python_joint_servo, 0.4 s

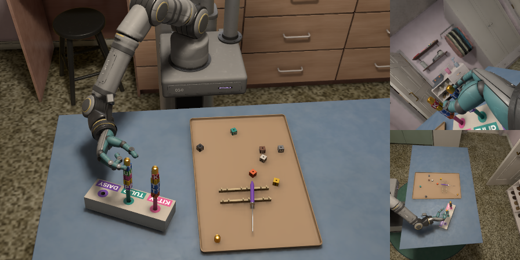R joints 34 47 -4 87 -63 -65 130, 624 -189 1011, 59 81 -5, 81 -59 0, 19, tips 13 18 104, 12 61 106, 6 37 62. Torso joints 515. Base. Camera 1356 -87 1852, -70 6 -71, 8 100 0
arm.servo_j([0.594, 0.815, -0.072, 1.518, -1.101, -1.132, 2.273])
arm.gripper.move(0.019)
arm.move_thumb(0.013, 0.018, 0.104)
arm.move_index(0.012, 0.061, 0.106)
arm.move_middle(0.006, 0.037, 0.062)
torso.move(0.515)
base.move(0.000, 0.000, 0.000)

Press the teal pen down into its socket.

arm.servo_j([0.594, 0.817, -0.074, 1.511, -1.112, -1.137, 2.282])
arm.gripper.move(0.017)
arm.move_index(0.013, 0.057, 0.105)
